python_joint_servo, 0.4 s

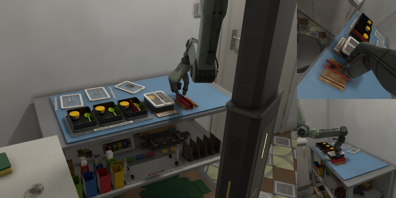R joints 53 7 90 23 -106 -110, 354 -271 900, -11 -19 -97, 46 86 -22, 0, tips 19 42 149, 22 70 150, 8 52 90, -14 48 80. Torso joints 831. Base. Camera -414 986 1599, 55 -70 -45, -78 -62 1
arm.servo_j([0.922, 0.118, 1.578, 0.398, -1.859, -1.916])
arm.gripper.move(0.000)
arm.move_thumb(0.019, 0.042, 0.149)
arm.move_index(0.022, 0.070, 0.150)
arm.move_middle(0.008, 0.052, 0.090)
arm.move_ring(-0.014, 0.048, 0.080)
torso.move(0.831)
base.move(0.000, 0.000, 0.000)

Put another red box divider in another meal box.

arm.servo_j([0.923, 0.118, 1.520, 0.391, -1.803, -1.941])
arm.move_thumb(0.020, 0.042, 0.149)
arm.move_index(0.022, 0.071, 0.150)
